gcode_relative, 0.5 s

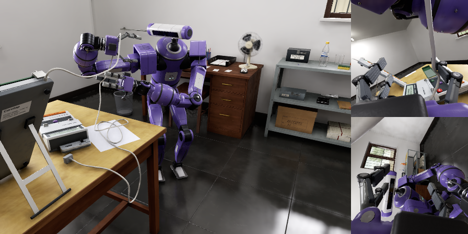R 441 -284 1166, 0 98 -18, 0 -18 -98, 108. L 479 -482 1031, 23 -91 34, -94 -30 -18, 115. Camera 1815 -473 1376, -88 26 -40, 28 96 1

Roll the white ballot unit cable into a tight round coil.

T1 G91 G1 X0.1 Y0.1 Z0.0
T2 G91 G1 X0.2 Y0.2 Z0.0 A0.0 B0.0 C0.0 S74.8
